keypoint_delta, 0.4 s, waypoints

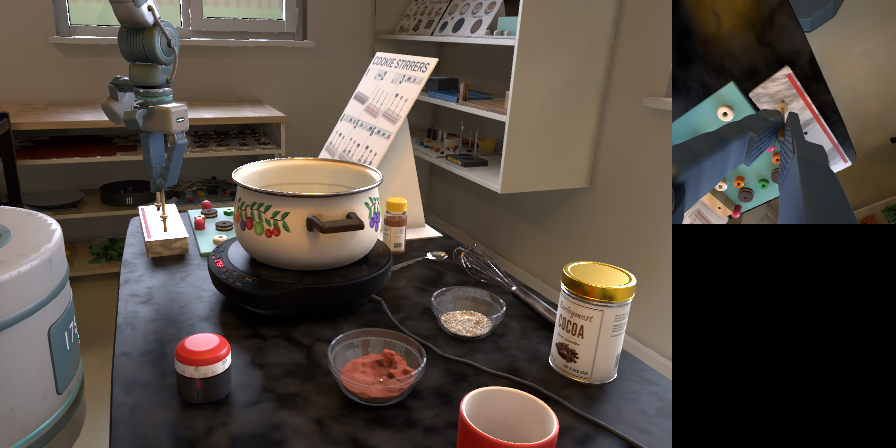R -313 275 1014, 0 100 2, -87 -1 50, 4. Base. Camera 397, 1 32 95, 100 -2 0

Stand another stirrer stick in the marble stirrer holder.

R500511500496500503504500498 B500500500
